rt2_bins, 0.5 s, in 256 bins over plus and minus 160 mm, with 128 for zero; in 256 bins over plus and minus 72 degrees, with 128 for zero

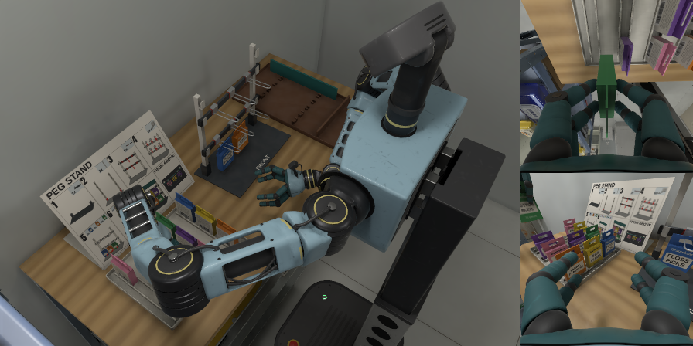R 389 -13 926, 76 62 -21, 63 -77 -1, 76, tips 18 -46 131, 19 46 131, -19 46 131, -19 -46 131. L 418 369 998, -25 2 -97, -5 -100 0, 17, tips 19 17 131, 19 -16 131, -19 -16 131, -19 18 131. Base. Camera -84 669 2015, 36 -52 -77, -82 -58 0

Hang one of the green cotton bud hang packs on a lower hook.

0 123 136 131 127 128 131 81 128 128 128 128 128 128 128 128 128 128 128 128 131 25 153 129 128 104 249 128 128 128 128 128 128 128 128 128 128 128 128 128 128 128
